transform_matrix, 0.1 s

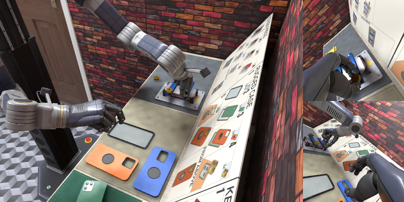R 437 -140 142, 39 35 -85, 63 56 53, 37, tips 15 20 125, 24 73 125, 6 73 125, -10 40 66, -21 39 59. L 560 170 68, 0 0 -100, 0 -100 0, 18, tips 15 -30 124, 23 -63 125, 6 -62 124, -10 -40 64, -21 -39 58. Base. Camera 755 -507 635, -34 67 -66, 90 42 -3
right matrix: -0.665 0.635 0.393 0.437 0.746 0.565 0.352 -0.140 0.002 0.528 -0.849 0.142; gripper: 0.037; thumb: 0.015 0.020 0.125; index: 0.024 0.073 0.125; middle: 0.006 0.073 0.125; ring: -0.010 0.040 0.066; little: -0.021 0.039 0.059
left matrix: 1.000 0.001 0.003 0.560 0.001 -1.000 -0.002 0.170 0.003 0.002 -1.000 0.068; gripper: 0.018; thumb: 0.015 -0.030 0.124; index: 0.023 -0.063 0.125; middle: 0.006 -0.062 0.124; ring: -0.010 -0.040 0.064; little: -0.021 -0.039 0.058
base: 0.000 0.000 0.000

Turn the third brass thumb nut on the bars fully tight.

right matrix: -0.665 0.635 0.393 0.437 0.746 0.565 0.352 -0.140 0.002 0.527 -0.850 0.143; ring: -0.010 0.041 0.066
left matrix: 0.994 -0.113 0.002 0.560 -0.113 -0.994 -0.002 0.171 0.002 0.002 -1.000 0.069; gripper: 0.002; thumb: 0.019 -0.062 0.110; index: 0.021 -0.047 0.120; middle: 0.006 -0.050 0.118; ring: -0.010 -0.040 0.061; little: -0.021 -0.039 0.056
